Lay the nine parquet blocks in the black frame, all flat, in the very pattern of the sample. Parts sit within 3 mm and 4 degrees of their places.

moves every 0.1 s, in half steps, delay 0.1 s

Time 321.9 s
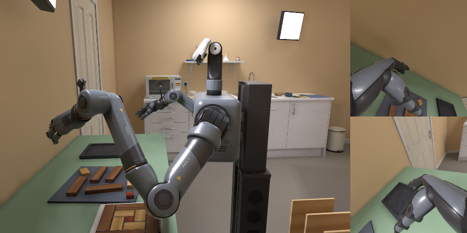C511 R452569611433558453453516587096t517487622i529606624m506607625r482607621e570589614 L404551470481544588586465536096t517513622i529394624m506393625r482393621e489591410

hold
R500496500 L500496500
R500486500e500488500 L500486500e500488500
R500474500e500472498 L500474500e502474500
R500464500e502462498 L500464500e502462500
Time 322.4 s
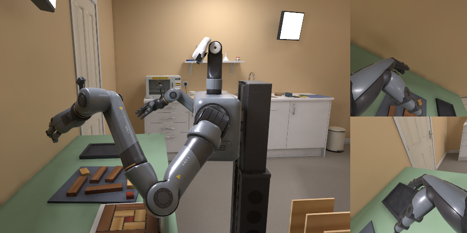C511 R451567611433558453453516587096t517487622i529606624m506607625r482607621e569588614 L404549470481544588586465536096t517513622i529394624m506393625r482393621e488590410

R502454498e500456502 L502454500e498456500
R502448500e495454505 L502448500e494452499
R500448500e495454505 L500448500e494454499
R500456500e498456502 L498454500e498456500
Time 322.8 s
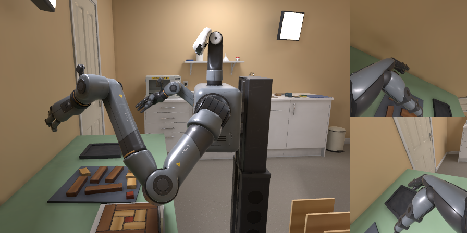C511 R452556611433558453453516587096t517487622i529606624m506607625r482607621e569579614 L404539470481544588586465536096t517513622i529394624m506393625r482393621e488580410

R500460500e500458500 L500460500e500458500
R500462500e500462498 L500464498e502462500
R500460500e500460498 L500462498e502462500
R500460500e500458498 L500460500e502460500
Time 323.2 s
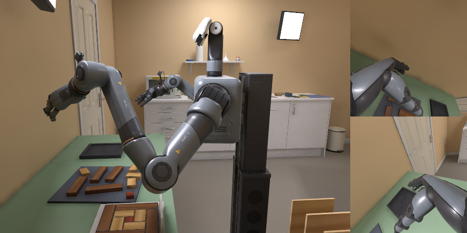C511 R452547611433558453453516587096t517487622i529606624m506607625r482607621e569570615 L404530470481544588586465536096t517513622i529394624m506393625r482393621e488571410

R500458500e500458500 L500456500e500458500
R500456500e500458502 L500456500e498456500
R500460500e500460500 L500460500e500460500
R500462500e500460498 L502462500e502462500
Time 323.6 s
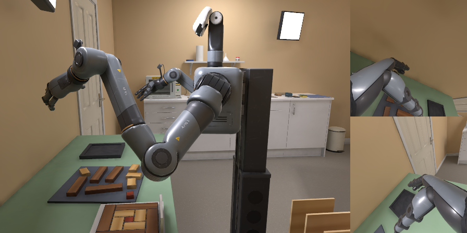C511 R452538611433558453453516587096t517487622i529606624m506607625r482607621e569560615 L404520470481544588586465536096t517513622i529394623m506393625r482393621e488562410

R500460500e500460498 L502460500e502460500
R500462500e503460496 L500462500e504460501
R500472500e507464493 L500472500e508466499
R500488498 L500488500
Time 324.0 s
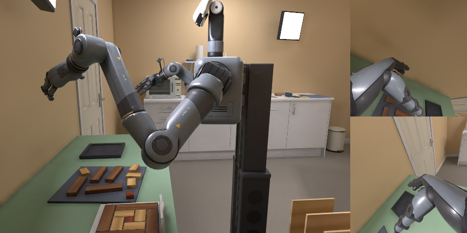C511 R451530611433558453453516587096t517487622i529606624m506607625r482607621e569551614 L404512470481544588586465536096t517513622i529394624m506393625r482393621e488553411

R500496498 L500496500
R500498500
hold
hold
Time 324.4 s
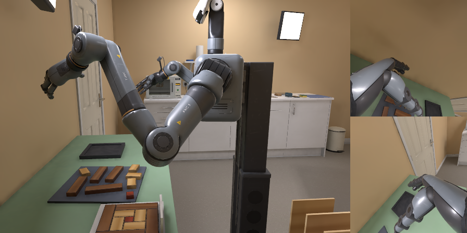C511 R452529611433558453453516587096t517487622i529606624m506607625r482607621e570549614 L404512470481544588586465536096t517513622i529394624m506393625r482393621e489551410

hold
B500500502
B499500506
B499500512
B499500518
